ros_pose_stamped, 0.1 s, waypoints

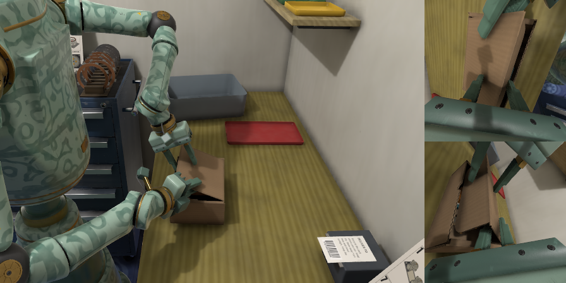R 434 -61 911, 64 72 -27, 39 0 92, 17. L 410 34 920, 40 -5 -92, -91 12 -40, 49. Base. Camera 391 -804 1507, 10 85 -52, 99 -10 3
right_pose: {position: {x: 0.4340, y: -0.0613, z: 0.9113}, orientation: {x: 0.389, y: 0.696, z: 0.589, w: 0.132}}
right_gripper: {position: 0.0175}
left_pose: {position: {x: 0.4103, y: 0.0339, z: 0.9204}, orientation: {x: -0.647, y: 0.734, z: -0.152, w: 0.135}}
left_gripper: {position: 0.0490}
base: {forward: 0.0000, left: 0.0000, turn_left: 0.000}

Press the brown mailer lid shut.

right_pose: {position: {x: 0.4315, y: -0.0807, z: 0.9118}, orientation: {x: 0.385, y: 0.693, z: 0.594, w: 0.136}}
right_gripper: {position: 0.0173}
left_pose: {position: {x: 0.4077, y: 0.0309, z: 0.9173}, orientation: {x: -0.648, y: 0.735, z: -0.149, w: 0.132}}
left_gripper: {position: 0.0477}
base: {forward: -0.0002, left: -0.0001, turn_left: 0.000}
